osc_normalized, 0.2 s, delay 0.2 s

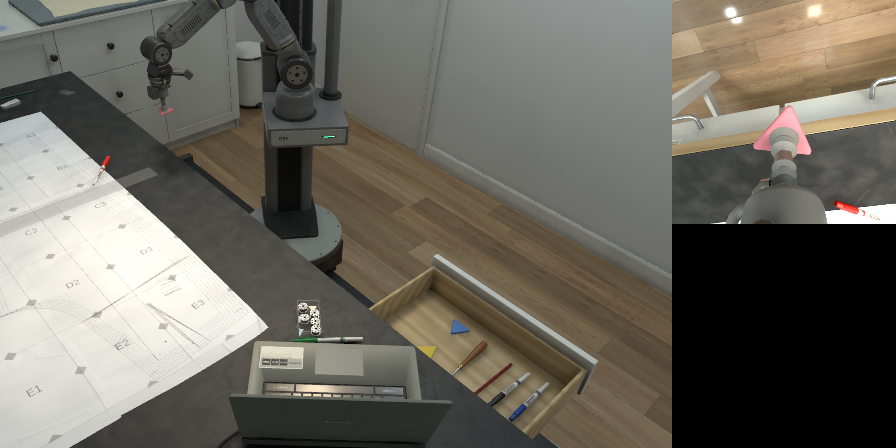R 246 -438 205, 0 0 -100, 82 57 0, 0. Base. Camera 2050 -227 1143, -77 16 -62, 16 99 5

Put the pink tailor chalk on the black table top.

[0.000, 0.000, 0.000, 0.000, 0.000, 0.000, 1.00, -0.154, -0.115, -0.066]
